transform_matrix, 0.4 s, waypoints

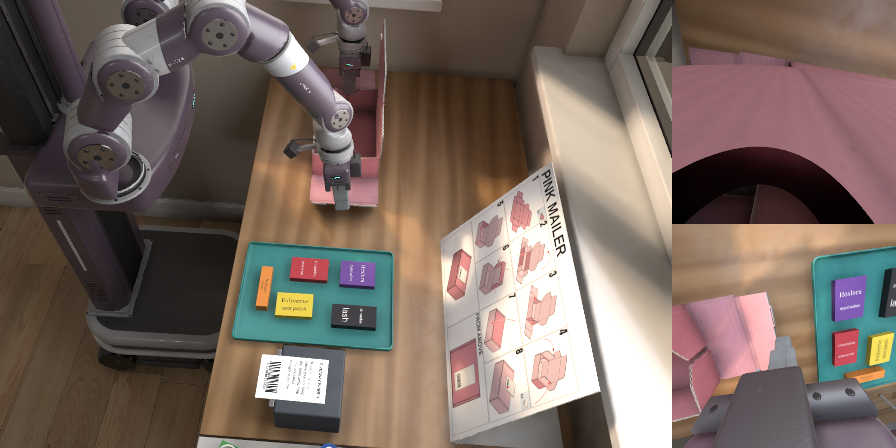R 482 -131 812, 14 -16 -98, 2 -99 16, 0. L 484 225 813, 2 0 -100, -1 -100 0, 0. Base. Camera 472 -904 1766, 0 60 -80, 100 5 4
right matrix: 0.990 0.017 0.140 0.482 0.039 -0.987 -0.157 -0.131 0.136 0.161 -0.978 0.812; gripper: 0.000
left matrix: 1.000 -0.011 0.015 0.484 -0.011 -1.000 0.005 0.225 0.015 -0.005 -1.000 0.813; gripper: 0.000
base: 0.000 0.000 0.000

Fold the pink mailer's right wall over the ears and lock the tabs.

right matrix: 0.990 0.014 0.142 0.482 -0.016 -0.978 0.209 -0.088 0.142 -0.209 -0.968 0.812
left matrix: 1.000 -0.011 0.009 0.483 -0.011 -1.000 0.001 0.226 0.009 -0.001 -1.000 0.804
